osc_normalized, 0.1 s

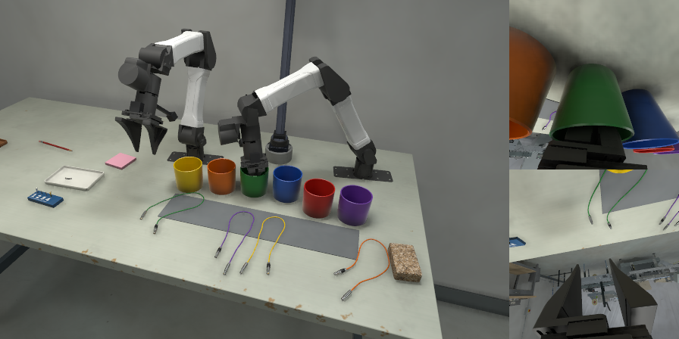R 325 -352 187, 59 -7 -81, 12 99 0, 50. L 214 -58 33, 28 17 -94, -29 95 8, 0. Camera 1130 59 691, -83 -11 -55, -14 99 2

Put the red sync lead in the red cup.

[0.000, 0.000, 0.000, 0.000, 0.000, 0.000, -0.33, 0.004, -0.021, 0.122, -0.026, -0.005, 0.000, 1.00]
